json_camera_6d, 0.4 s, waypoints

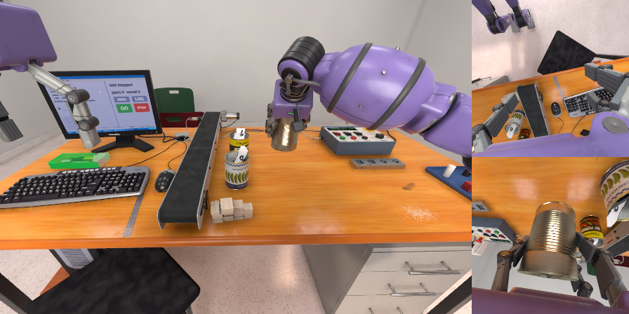R 157 -98 593, 13 33 93, -98 -11 18, 81. L -276 -15 272, 1 86 51, -100 2 -1, 128. Camera 1174, 0 -86 -51
{"right": {"position": [0.157, -0.098, 0.593], "rotation": [-0.157, 0.936, -0.314, -0.979, -0.105, 0.176], "gripper": 0.081}, "left": {"position": [-0.276, -0.015, 0.272], "rotation": [0.018, 0.505, -0.863, -1.000, 0.016, -0.012], "gripper": 0.128}}

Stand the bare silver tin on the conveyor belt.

{"right": {"position": [0.071, -0.088, 0.554], "rotation": [-0.061, 0.942, -0.331, -0.997, -0.040, 0.070], "gripper": 0.066}, "left": {"position": [-0.357, -0.012, 0.282], "rotation": [0.020, 0.507, -0.862, -1.000, 0.011, -0.017], "gripper": 0.128}}
